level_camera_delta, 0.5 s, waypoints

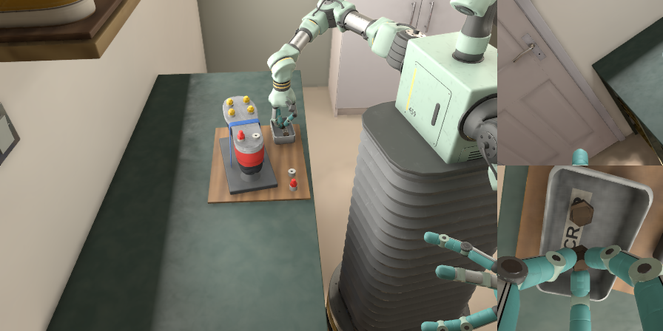R 72 872 1246, 0 100 1, -98 0 19, 10, tips 0 -12 146, 11 7 147, -12 7 147. L 254 557 359, -96 7 27, 27 2 96, 142, tips 0 82 147, 71 -41 147, -71 -41 147. Base. Camera 927, -4 65 76, 100 6 0

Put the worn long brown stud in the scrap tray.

R500511500500500500490t500503499i494498497m506497497 L500500500500500500500 B500500500
